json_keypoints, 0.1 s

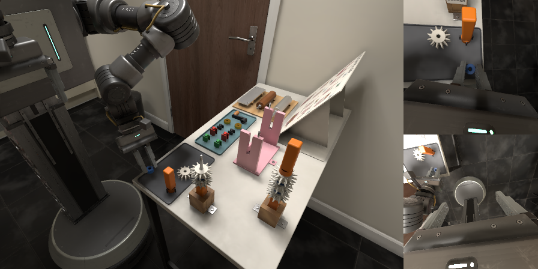R 372 -106 334, 0 0 -100, 0 -100 0, 110. L 454 71 54, 52 -16 -84, -30 -95 0, 23. Base. Camera 855 -218 562, -44 64 -63, 83 56 -1
{"right": {"points": [372.5, -106.4, 453.8, 372.4, -41.5, 333.8, 372.2, -171.5, 333.9]}, "left": {"points": [391.7, 90.3, 154.2, 447.7, 50.2, 53.6, 460.5, 91.2, 53.5]}, "base": [0.0, 0.0, 0.000]}

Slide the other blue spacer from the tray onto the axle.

{"right": {"points": [372.3, -106.4, 455.5, 372.4, -41.3, 335.5, 372.2, -171.3, 335.5]}, "left": {"points": [422.2, 94.2, 195.9, 479.0, 57.1, 95.2, 490.0, 92.4, 95.2]}, "base": [-0.1, 0.0, 0.000]}
